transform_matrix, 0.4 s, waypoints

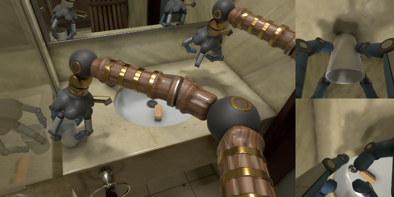R 1000 -230 906, 31 0 -95, -73 64 -24, 15, tips 0 0 179, 34 0 132, 0 34 132, -34 0 132. L 774 407 872, 1 37 -93, -71 -65 -27, 69, tips 0 43 179, 44 0 179, 0 -46 179, -47 0 179. Camera 254 288 1472, 68 -23 -70, -31 -95 2
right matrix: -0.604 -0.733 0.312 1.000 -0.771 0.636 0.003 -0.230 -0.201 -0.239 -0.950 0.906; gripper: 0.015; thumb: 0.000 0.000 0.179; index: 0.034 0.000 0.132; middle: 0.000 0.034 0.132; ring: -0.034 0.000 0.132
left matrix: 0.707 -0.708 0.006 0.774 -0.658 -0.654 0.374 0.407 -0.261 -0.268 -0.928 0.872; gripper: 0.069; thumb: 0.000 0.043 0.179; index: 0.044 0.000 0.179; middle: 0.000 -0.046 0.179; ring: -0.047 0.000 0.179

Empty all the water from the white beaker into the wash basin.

right matrix: -0.604 -0.733 0.312 0.999 -0.771 0.637 0.003 -0.231 -0.201 -0.239 -0.950 0.905
left matrix: 0.710 -0.704 -0.001 0.775 -0.651 -0.657 0.380 0.409 -0.268 -0.269 -0.925 0.871; gripper: 0.062; thumb: 0.000 0.036 0.178; index: 0.035 0.000 0.177; middle: 0.000 -0.042 0.178; ring: -0.044 0.000 0.178
